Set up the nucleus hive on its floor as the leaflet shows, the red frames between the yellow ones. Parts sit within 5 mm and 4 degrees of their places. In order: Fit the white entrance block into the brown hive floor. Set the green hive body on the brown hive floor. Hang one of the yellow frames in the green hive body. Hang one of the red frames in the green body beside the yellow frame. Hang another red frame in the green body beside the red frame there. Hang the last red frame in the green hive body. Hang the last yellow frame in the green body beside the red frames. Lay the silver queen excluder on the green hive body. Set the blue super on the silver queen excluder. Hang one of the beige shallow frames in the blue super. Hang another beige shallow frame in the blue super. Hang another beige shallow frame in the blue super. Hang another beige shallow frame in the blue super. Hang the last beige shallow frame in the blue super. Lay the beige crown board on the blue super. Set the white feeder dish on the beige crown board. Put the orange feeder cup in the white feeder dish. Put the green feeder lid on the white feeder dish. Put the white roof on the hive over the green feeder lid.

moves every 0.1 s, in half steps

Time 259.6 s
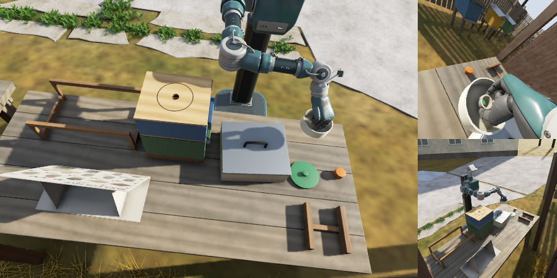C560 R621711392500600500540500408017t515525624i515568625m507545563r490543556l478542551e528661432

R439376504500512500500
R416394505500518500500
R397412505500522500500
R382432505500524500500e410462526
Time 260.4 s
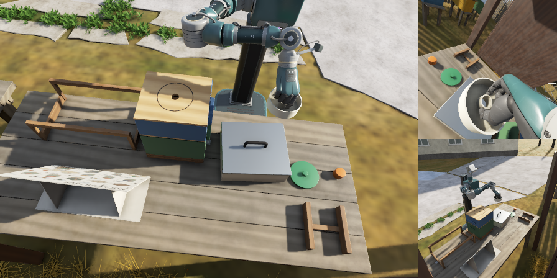C560 R578681394501600500511500401017t515525624i515568625m507545563r490543556l478542550e495646442

R365476506500528500500
R366476508500530500500
R366476508501530502500e422496565
R367476507501528502500e429498567
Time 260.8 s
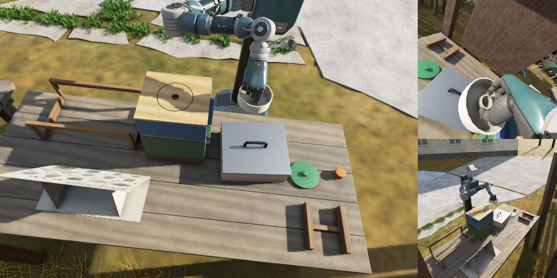C560 R546675395501600500488500401017t515525624i515568625m507545563r490543556l478542550e478645455

R367476507500528503500e434498571
R365476506500528503500
R365474506501528502500
R365474506500528500500
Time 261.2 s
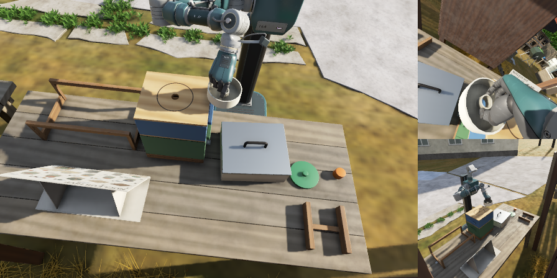C560 R518670396501600500469500405017t515525624i515568625m507545563r490543556l478542550e465646469

R366474508500530500500
R367474507498530501500e466502559
R369478508500528503500e472500554
R376492507501524502500e476504552
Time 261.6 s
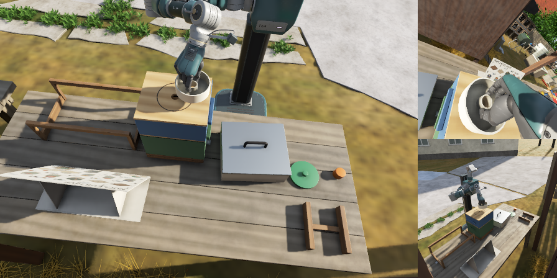C560 R490666397500600500450500413017t515525624i515568625m507545563r490543556l478542550e458646481

R389512507500522500500
R427532503498516501500
R467542504
R496530501
